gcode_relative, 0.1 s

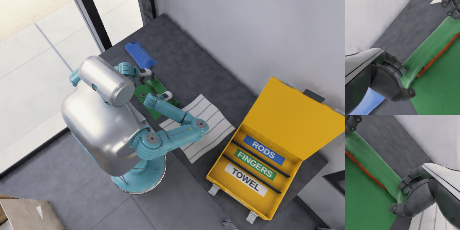R 369 -23 39, 0 0 -100, 100 -1 0, 40, tips 15 19 124, 21 75 125, 4 74 125. L 390 173 38, -1 0 -100, -97 23 1, 39, tips 16 -20 124, 21 -74 125, 4 -74 125. Base. Camera -9 -535 1339, 24 30 -92, 71 -70 -4

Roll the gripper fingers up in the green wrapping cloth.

T1 G91 G1 X-0.8 Y0.3 Z0.5 A0.0 B0.0 C0.0 S39.9
T2 G91 G1 X-1.5 Y0.0 Z0.5 A-0.1 B-0.1 C0.2 S39.3
